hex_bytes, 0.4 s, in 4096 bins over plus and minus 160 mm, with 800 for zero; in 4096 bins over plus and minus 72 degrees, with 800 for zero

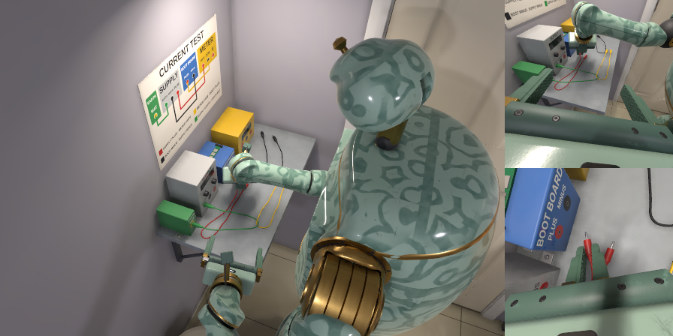R -54 959 863, -13 83 54, 99 9 10, 11. L -44 804 499, 9 32 94, 96 21 -17, 110. Base. Camera 993, 0 72 69, 100 0 0

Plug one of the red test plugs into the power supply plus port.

7DE7AF60994C7BD585FFF800800800800800800000800800800
